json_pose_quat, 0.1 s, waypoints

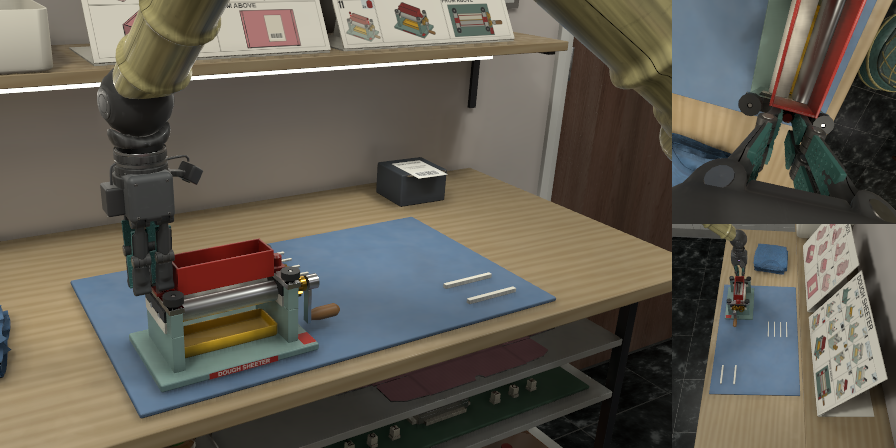R 621 -680 141, -1 0 -100, -23 97 0, 15. Base. Camera 653 220 562, -28 -89 -37, -96 29 3
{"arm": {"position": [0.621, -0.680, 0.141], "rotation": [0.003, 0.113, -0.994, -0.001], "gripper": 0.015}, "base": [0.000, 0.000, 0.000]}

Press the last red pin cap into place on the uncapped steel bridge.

{"arm": {"position": [0.622, -0.681, 0.144], "rotation": [-0.001, 0.114, -0.993, -0.001], "gripper": 0.009}, "base": [0.000, 0.000, -0.001]}
